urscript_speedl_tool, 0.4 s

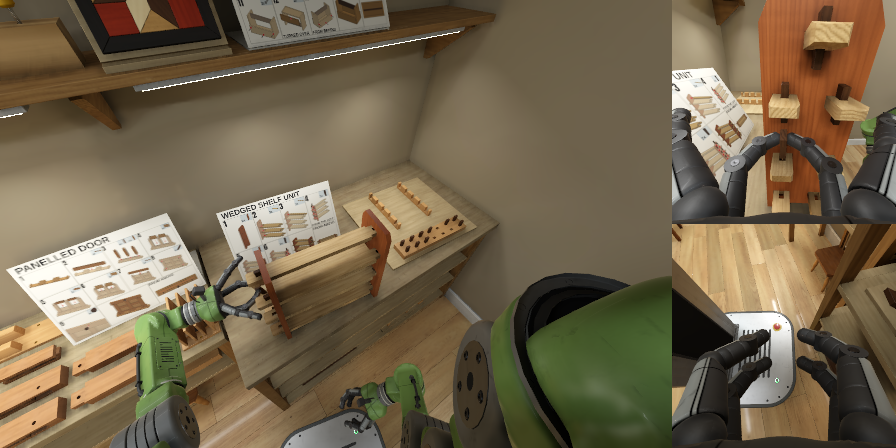R 43 1022 94, -67 71 -22, -31 0 95, 30, tips 18 -23 146, 18 23 146, -18 23 146, -18 -23 146. L -233 658 352, 89 1 46, 46 -1 -89, 126, tips 18 101 130, 18 -101 130, -18 -10 146, -18 10 146. Base. Head -18 48. Camera 1666, 0 74 67, 100 0 0

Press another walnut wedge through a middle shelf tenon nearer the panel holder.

speedl(in_tool([0.000, 0.000, 0.000, 0.00, 0.00, 0.00]), a=5) # right
rq_move(195) # right
set_thumb([0.000, 0.000, 0.000]) # right
set_index([0.000, 0.000, 0.000]) # right
set_middle([0.000, 0.000, 0.000]) # right
set_ring([0.000, 0.000, 0.000]) # right
speedl(in_tool([-0.011, -0.001, 0.012, 0.00, -0.08, 0.01]), a=5) # left
rq_move(0) # left
set_thumb([0.000, 0.000, 0.000]) # left
set_index([0.000, 0.000, 0.000]) # left
set_middle([0.000, 0.000, 0.000]) # left
set_ring([0.000, 0.000, 0.000]) # left
set_base([0.000, 0.000, 0.000])
set_head([0.00, 0.00])
